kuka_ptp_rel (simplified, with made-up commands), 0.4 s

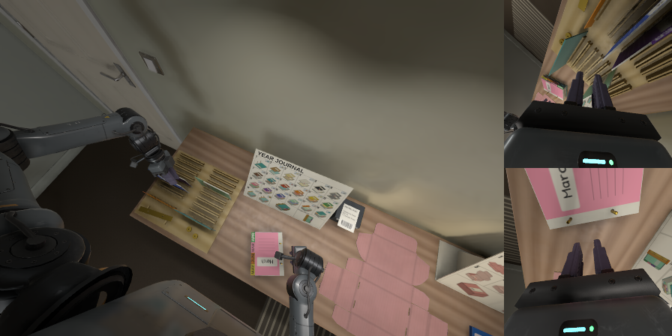R joints -27 3 -19 107 19 -80 61, 244 -156 100, -2 4 -100, 88 47 0, 24. L joints 33 79 -67 95 -67 13 42, 271 436 228, -24 -38 -90, 80 45 -40, 20. Torso joints 754. Base. Head 29 68. Camera 210 27 982, 33 18 -93, 48 -88 0

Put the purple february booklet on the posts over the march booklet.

R: PTP_REL {A1 0.01, A2 0.01, A3 0.06, A4 0.03, A5 -0.02, A6 -0.04, A7 -0.03}
L: PTP_REL {A1 -3.03, A2 3.39, A3 -2.41, A4 1.13, A5 13.65, A6 -16.32, A7 -23.29}
